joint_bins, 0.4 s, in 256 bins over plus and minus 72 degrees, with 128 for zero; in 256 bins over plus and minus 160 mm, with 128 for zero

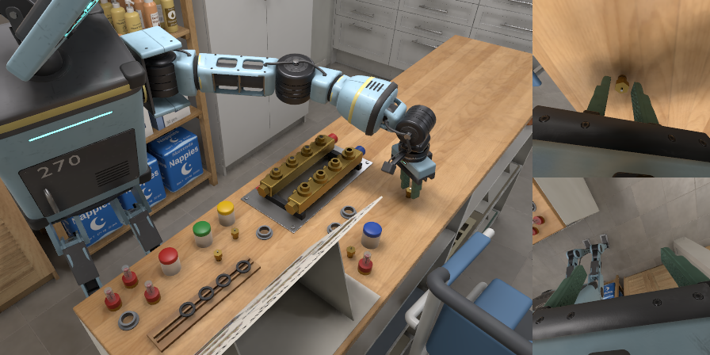R joints 40 132 6 116 -42 92 -157, 307 -394 345, 0 0 -100, 0 -100 0, 110. L joints 110 55 -101 37 -89 76 -121, 558 661 30, 4 15 -99, -97 26 0, 32. Torso joints 439. Base. Camera 989 -93 763, -62 43 -65, 59 80 -3

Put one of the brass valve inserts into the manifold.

128 128 128 128 128 128 128 255 128 128 128 128 128 128 128 0 128 128 128 128
